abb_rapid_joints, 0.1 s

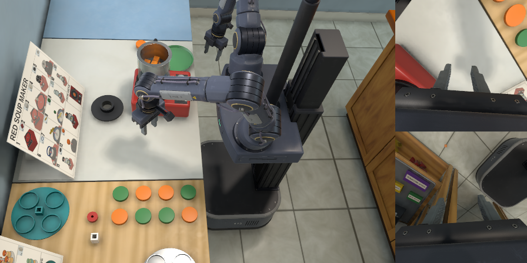R joints 86 36 9 124 -16 6 -109, 150 -451 729, 11 12 -99, -71 71 1, 64. L joints -4 24 9 96 -25 66 -21, 461 179 1013, 0 0 -100, 71 71 0, 38. Torso joints 520. Base. Camera 442 945 2168, -11 -54 -83, -99 6 9
T_ROB_R: MoveAbsJ [85.7,36.3,9.3,123.7,-16.4,6.4,-108.9], vmax, fine, tool0;
T_ROB_R: g_MoveTo 64.4;
T_ROB_L: MoveAbsJ [-4.3,24.5,8.7,96.5,-25.5,66.0,-20.9], vmax, fine, tool0;
T_ROB_L: g_MoveTo 38.4;
Set_torso [519.5];
Set_base [0.0,0.0,0.0];

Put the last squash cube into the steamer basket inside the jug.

T_ROB_R: MoveAbsJ [80.3,41.7,4.3,128.7,-9.6,-6.8,-99.6], vmax, fine, tool0;
